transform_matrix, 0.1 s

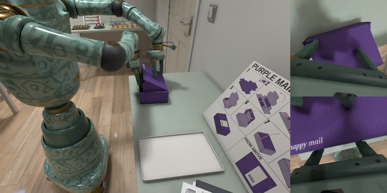R 466 19 87, 19 -2 -98, -3 -100 1, 90. L 575 31 108, 2 -31 -95, -47 -84 26, 109. Base. Camera 432 -745 505, 7 81 -58, 100 -9 -1
right matrix: 0.982 -0.035 0.186 0.466 -0.032 -0.999 -0.018 0.019 0.186 0.011 -0.982 0.087; gripper: 0.090
left matrix: 0.883 -0.469 0.022 0.575 -0.440 -0.843 -0.309 0.031 0.163 0.263 -0.951 0.108; gripper: 0.109
base: 0.000 0.000 0.000

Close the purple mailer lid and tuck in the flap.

right matrix: 0.982 -0.040 0.185 0.465 -0.038 -0.999 -0.013 0.019 0.185 0.006 -0.983 0.090
left matrix: 0.892 -0.451 0.016 0.572 -0.440 -0.877 -0.194 0.028 0.101 0.166 -0.981 0.087; gripper: 0.110
